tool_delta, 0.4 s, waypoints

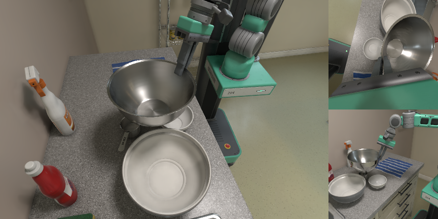R 57 322 442, -26 93 -27, -66 -37 -65, 7. Camera 571, 2 75 66, 100 -2 0

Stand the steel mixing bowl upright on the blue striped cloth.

R377411480500486533493
